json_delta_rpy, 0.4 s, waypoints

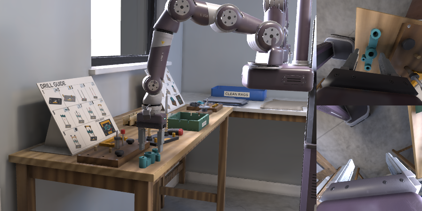R 51 -461 306, 0 0 -100, 96 -27 0, 94. L 412 374 53, 0 0 -100, 100 0 0, 58. Base. Camera -83 1644 407, 34 -93 -15, -94 -35 2

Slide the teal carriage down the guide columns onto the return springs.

{"right": {"position": {"x": 0.1, "y": -0.2, "z": -0.1}, "rotation": {"roll": 0.1, "pitch": 0.0, "yaw": 0.0}}, "left": {"position": {"x": 6.6, "y": -2.4, "z": -29.4}, "rotation": {"roll": 0.0, "pitch": 0.0, "yaw": 0.5}}, "base": {"forward": 0.1, "left": 0.0, "turn_left": 0.0}}
